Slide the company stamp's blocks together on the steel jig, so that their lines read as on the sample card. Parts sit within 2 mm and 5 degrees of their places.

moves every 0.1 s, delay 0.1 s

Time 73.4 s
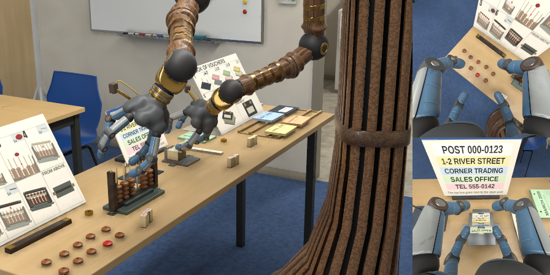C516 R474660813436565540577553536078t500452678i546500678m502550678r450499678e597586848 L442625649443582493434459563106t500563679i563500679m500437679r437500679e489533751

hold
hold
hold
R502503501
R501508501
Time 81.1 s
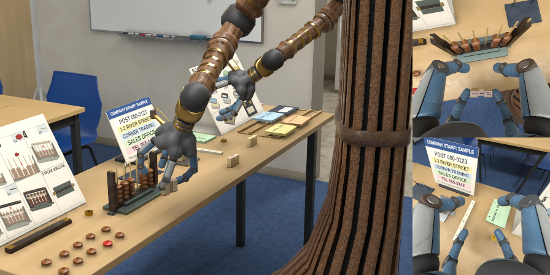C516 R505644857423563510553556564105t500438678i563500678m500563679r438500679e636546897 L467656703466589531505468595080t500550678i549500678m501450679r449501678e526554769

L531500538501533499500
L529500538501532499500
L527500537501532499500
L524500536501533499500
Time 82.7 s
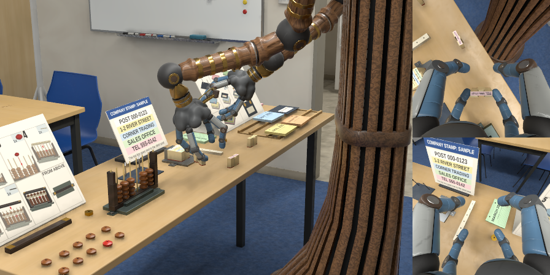C516 R505644857423563510553555564105t500438678i563500678m500563679r438500679e635546897 L498656765541589518586468461080t500550678i549500678m501450679r449501678e567564774

L495499535500532501500e495501498
L494499538501531501500e493499500
L493499542501531501500e488496504
L492500545500530501500e484492507
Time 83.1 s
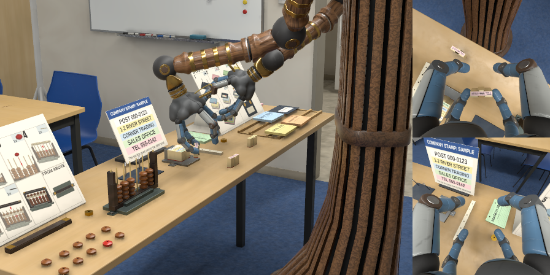C516 R505644857423563510553555564105t500438678i563500678m500563679r438500679e635546897 L496655780545589496557468425080t500550678i549500678m501450679r449501678e564564774

L492502544500525501500e481489509
L492504539501520501500e480488509
L494508527502513501500
L497510515502506501500
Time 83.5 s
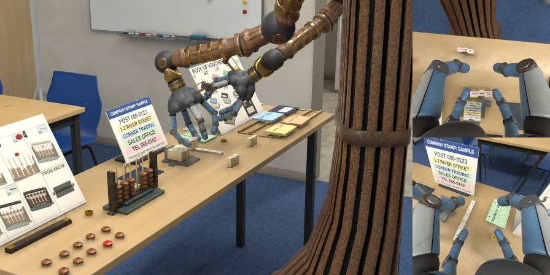C516 R505644857423563510553556564105t500438678i563500678m500563679r438500679e635547897 L492657799540589478523467408080t500550678i549500678m501450679r449501678e555560777

L500507506
L501501502
hold
L501499499
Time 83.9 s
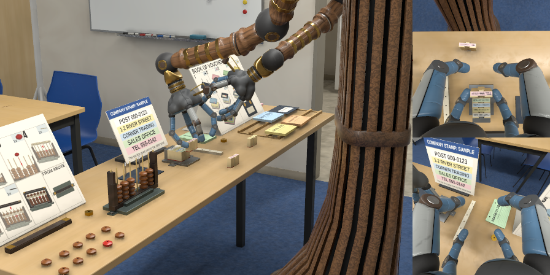C516 R505644857423563510553555564105t500438678i563500678m500563679r438500679e635547897 L491660803538589477518468407080t500550678i549500678m501450679r449501678e552558778

hold
L499500500
L494500503500500501500
L492501505
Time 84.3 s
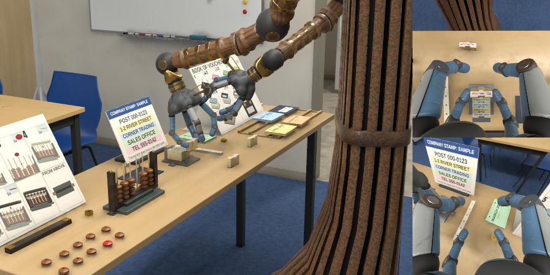C516 R505644857423563510553556564105t500438678i563500678m500563679r438500679e635547897 L491660803538590478519469407080t500550678i549500678m501450679r449501678e552558778

L493501503
L496501501
L499500501
L500500500
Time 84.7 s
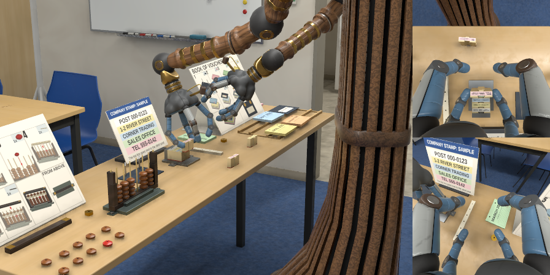C516 R505644857423563510553555564105t500438678i563500678m500563679r438500679e635547897 L487661805538590477519469407080t500550678i549500678m501450679r449501678e547557778

L500501499
L500502499
L500501500
L500501500
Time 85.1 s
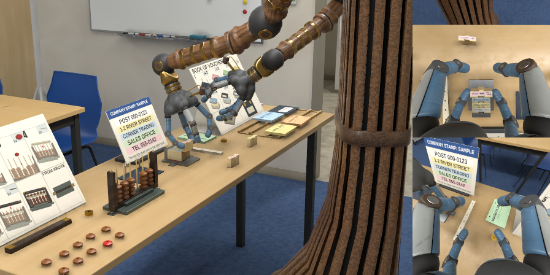C516 R505644857423563510553556564105t500438678i563500678m500563679r438500679e635547897 L487662805538590477519469407080t500550678i549500678m501450679r449501678e546556778

L500501500
L500501499
L501501499
L501501499
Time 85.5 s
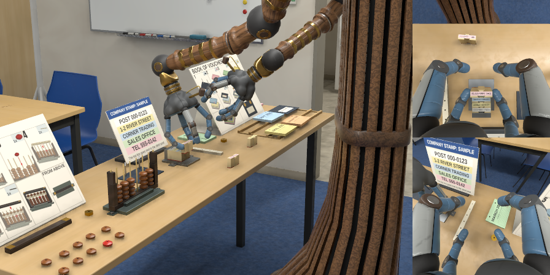C516 R505644857423563510553556564105t500438678i563500678m500563679r438500679e635547897 L487662806538590477519469407080t500550678i549500678m501450679r449501678e545556778

hold
hold
hold
hold
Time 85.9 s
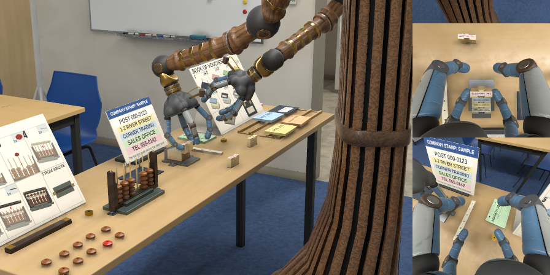C516 R505644857423563510553556564105t500438678i563500678m500563679r438500679e635547897 L487663806538590477519469407080t500550678i549500678m501450679r449501678e545556777

L501503499
L501507499
L501510498
L501512499
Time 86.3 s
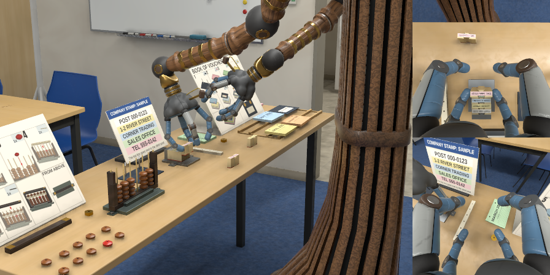C516 R505644857423563510553556564105t500438678i563500678m500563679r438500679e635547897 L487665806538590477519469407080t500550678i549500678m502450678r449501678e543556777

L500511499
L500508499
L500506499
L500503499
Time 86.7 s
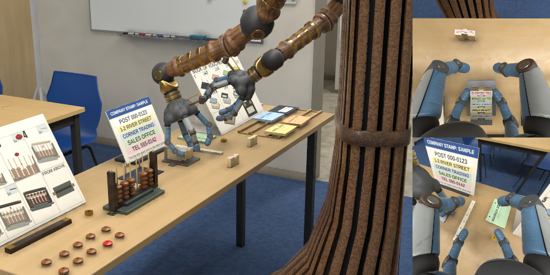C516 R505644857423563510553556564105t500438678i563500678m500563679r438500679e635547897 L487670806538590477519469407080t500550678i549500678m502450678r449501678e538556775

hold
hold
L501500499
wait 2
L501498499
L502498498t500502501i503500500m498498500r499499500
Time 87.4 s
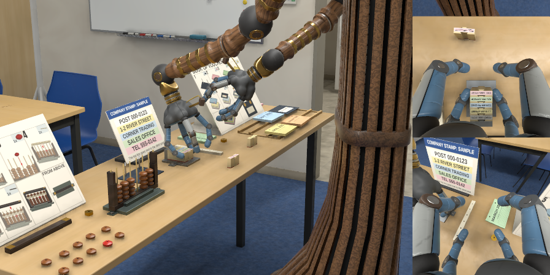C516 R505644857423563510553556564105t500438678i563500678m500563679r438500679e635547897 L487671806537590477519469407080t500550678i549500678m502451678r450501678e538556775

L503498498t500506501i508500501m498493501r494499501
L503496498t500504501i506500501m498495501r496499501
L502485498t500508501i509500501m499491501r491499501
L502472498t500512500i512500500m500488500r488499500e517497510
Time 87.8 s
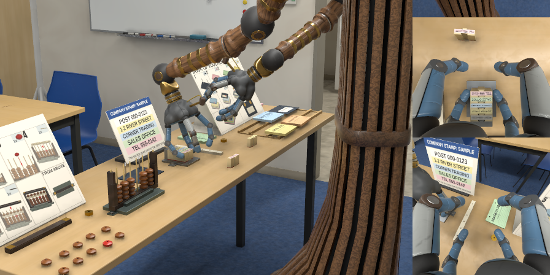C516 R505644857423563510553556564105t500438678i563500678m500563679r438500679e635547897 L487670805537590478519469407089t500554679i554500679m500446679r446501679e540557775

L502457499t500516500i516500500m500484500r484500500e523495514
L501446499t500513500i513500500m500487500r487500500e524494515
L501447499t500507500e518494513
L501455499e511493510
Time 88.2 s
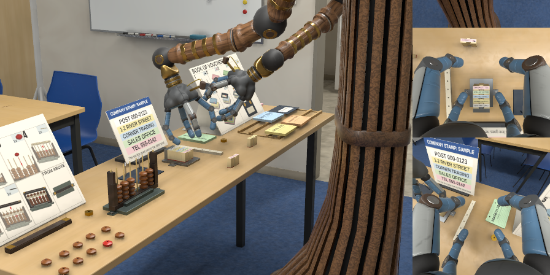C516 R505644857423563510553556564105t500438678i563500678m500563679r438500679e635546897 L487653805537590478519470407119t500570679i569500679m500431679r431500679e552556780

L501469498e504493507
L501480499
L501490499
hold
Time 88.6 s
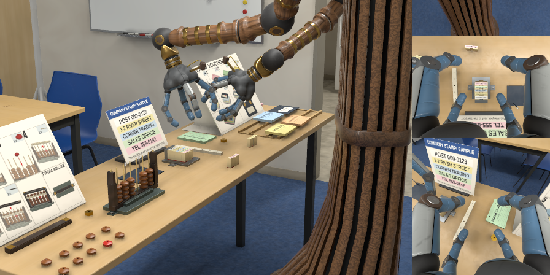C516 R505644857423563510553556564105t500438678i563500678m500563679r438500679e635546897 L487638805537590478519470407124t500572679i572500679m500428679r428500679e556554783

hold
hold
hold
hold
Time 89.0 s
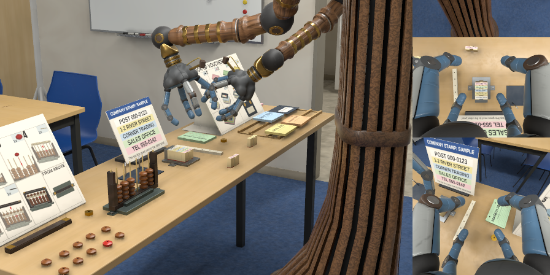C516 R505644857423563510553556564105t500438678i563500678m500563679r438500679e635546897 L487638805537590478519469407124t500572679i572500679m500428679r428500679e556554783

hold
hold
hold
hold
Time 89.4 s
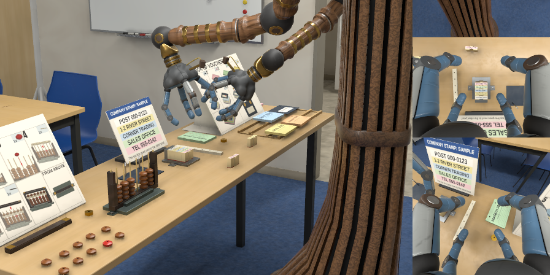C516 R505644857423563510553556564105t500438678i563500678m500563679r438500679e635546897 L487638805538590477519469407124t500572679i572500679m500428679r428500679e556554783

hold
hold
hold
hold
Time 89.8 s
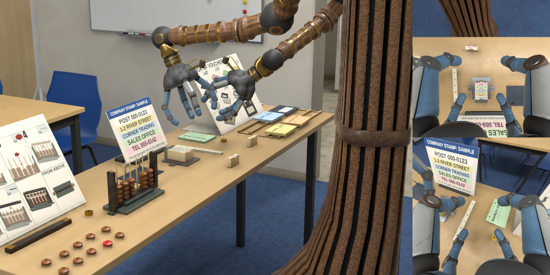C516 R505644857423563510553556564105t500438678i563500678m500563679r438500679e635546897 L487638805538590477519469407124t500572679i572500679m500428679r428500679e556554783

done
